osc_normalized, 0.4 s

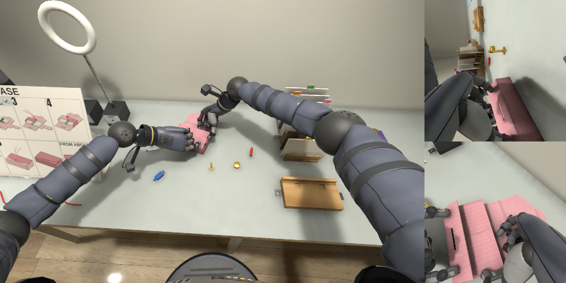R 590 16 824, -54 27 -80, 80 46 -39, 41, tips 15 8 118, 15 85 119, 6 44 74, -10 40 66, -21 39 60. L 543 79 852, 68 -31 -66, 40 91 -1, 55, tips 12 1 124, 14 -94 125, 6 -43 74, -10 -40 66, -22 -39 60. Base. Camera 121 -2 1410, 59 -2 -81, -3 -100 0

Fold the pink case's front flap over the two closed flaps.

[0.000, 0.000, 0.000, 0.000, 0.000, 0.000, 0.09, 0.001, -0.008, 0.000, -0.003, 0.007, -0.002, 0.000, 0.000, 0.000, 0.000, 0.000, 0.000, 0.000, 0.000, 0.000, 0.000, 0.002, -0.043, 0.000, 0.000, 0.000, -0.08, 0.011, -0.019, 0.007, 0.001, 0.024, 0.002, 0.000, 0.000, -0.006, 0.000, 0.000, 0.000, 0.000, 0.000, 0.000, 0.000, 0.000, 0.000]
